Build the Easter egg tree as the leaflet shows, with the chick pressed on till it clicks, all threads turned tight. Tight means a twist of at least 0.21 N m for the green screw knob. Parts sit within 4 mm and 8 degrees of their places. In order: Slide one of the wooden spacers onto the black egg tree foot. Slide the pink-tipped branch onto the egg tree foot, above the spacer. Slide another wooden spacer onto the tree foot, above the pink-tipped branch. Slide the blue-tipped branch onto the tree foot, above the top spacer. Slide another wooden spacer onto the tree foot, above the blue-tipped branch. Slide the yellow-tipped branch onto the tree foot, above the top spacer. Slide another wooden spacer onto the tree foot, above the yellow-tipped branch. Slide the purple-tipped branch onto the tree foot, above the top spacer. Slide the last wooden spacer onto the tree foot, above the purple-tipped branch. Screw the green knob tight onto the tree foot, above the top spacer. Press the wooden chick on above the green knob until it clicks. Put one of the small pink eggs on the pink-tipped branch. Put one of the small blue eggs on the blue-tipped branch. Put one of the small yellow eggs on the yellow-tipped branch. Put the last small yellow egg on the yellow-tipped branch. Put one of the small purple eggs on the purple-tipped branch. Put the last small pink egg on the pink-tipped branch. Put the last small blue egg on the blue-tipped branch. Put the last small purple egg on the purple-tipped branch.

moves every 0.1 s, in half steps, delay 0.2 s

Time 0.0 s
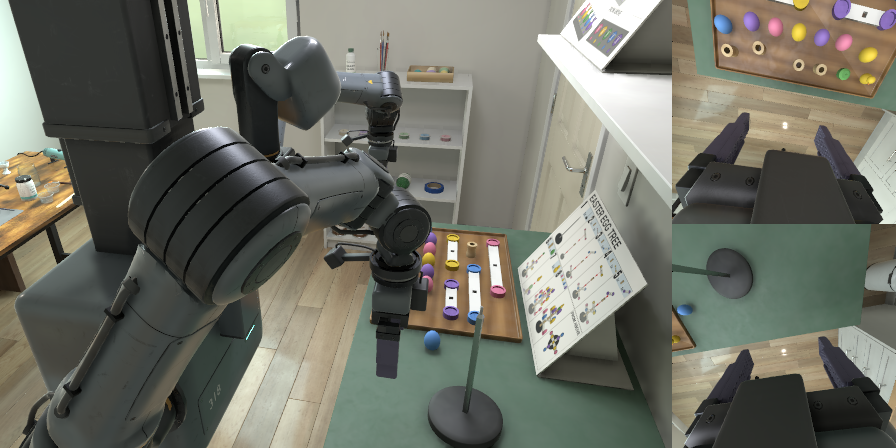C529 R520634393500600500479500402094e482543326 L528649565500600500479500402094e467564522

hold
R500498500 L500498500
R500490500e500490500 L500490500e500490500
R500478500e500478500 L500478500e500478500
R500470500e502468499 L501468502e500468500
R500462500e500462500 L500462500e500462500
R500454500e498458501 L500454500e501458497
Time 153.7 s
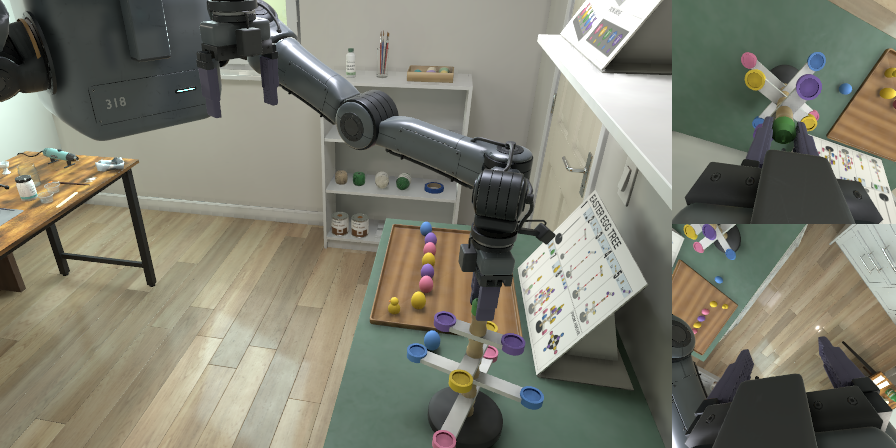C529 R463559451500600500424500435094e392468421 L561640422500600500522500598032e516572485

L500502500500592500500
L500502500500570500510
L500502500500540500500
hold
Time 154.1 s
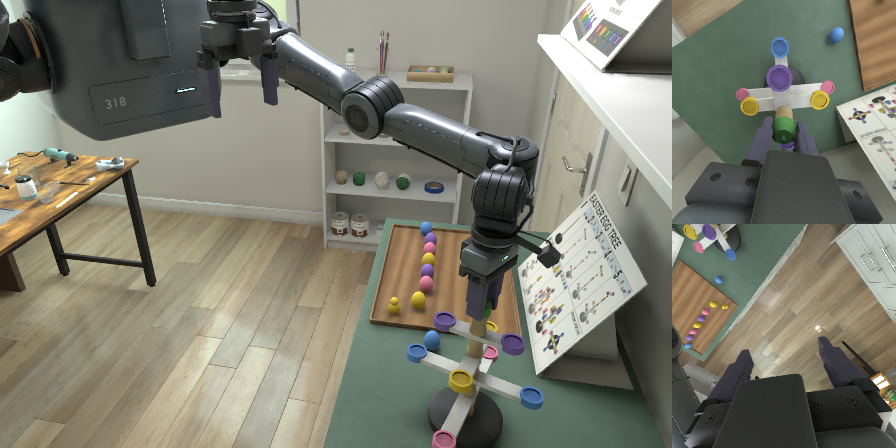C529 R463559451500600500424500435094e392468421 L561640422500600500582500557032e518568484

hold
hold
hold
hold
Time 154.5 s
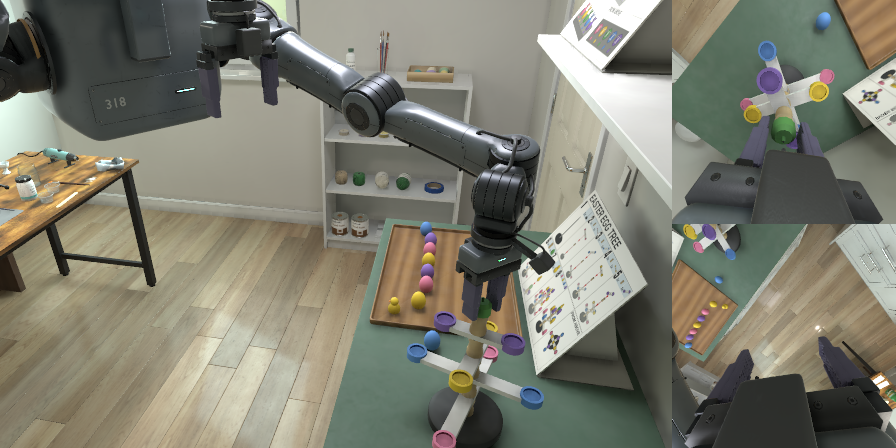C529 R463559451500600500424500435094e392468421 L561640422500600500588500547042e518568484

hold
L500500500500470500500
L500500500500438500500e495518504
L500500500500416500500
L499500498500400500500
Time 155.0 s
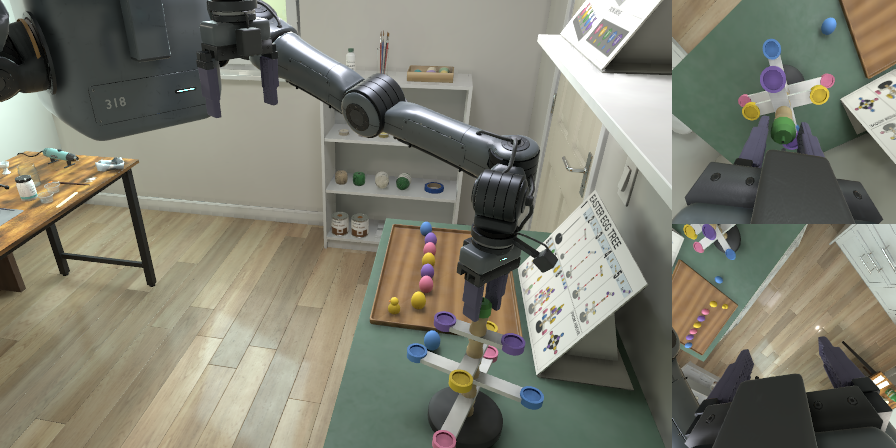C529 R463559451500600500424500435094e392468421 L561640422500600500575500566042e517569485

L499498498499394498500
L500500500500392500500e486530503
L501502502500390500500
L500500500502390499500
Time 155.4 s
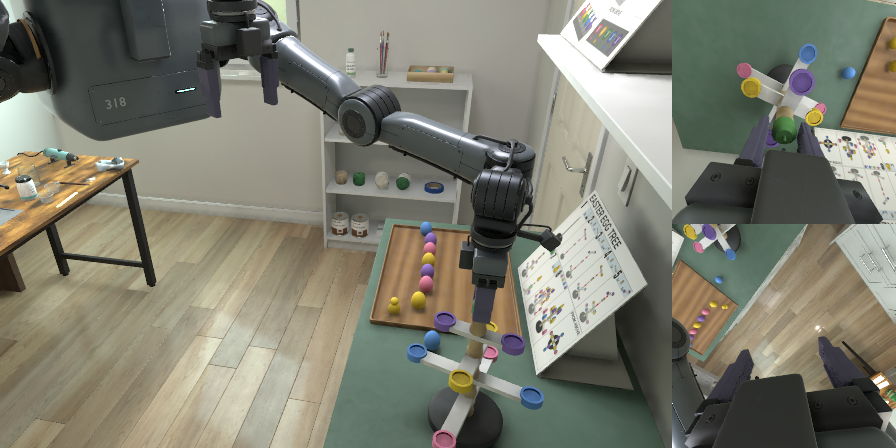C529 R463559451500600500424500435094e392468421 L561640422500600500505500600042e515575485

L499500498500392500500
L500500500500392500500
L498502501500392500500
L500500500500392500500
